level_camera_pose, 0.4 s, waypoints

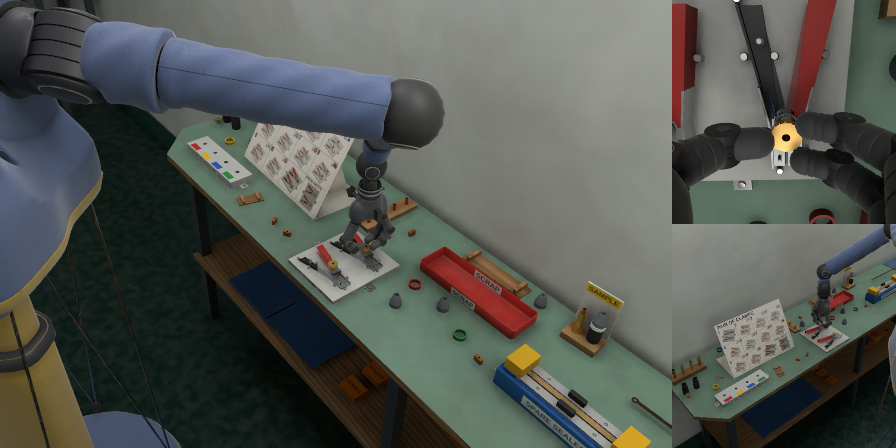R 107 1111 1283, 0 100 -1, 84 1 54, 13, tips 0 -19 158, 15 18 161, -15 16 160. Base. Camera 1163, 2 63 78, 100 -2 0
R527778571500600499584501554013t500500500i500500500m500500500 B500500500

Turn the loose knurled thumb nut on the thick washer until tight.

R526778571500600500597500523011
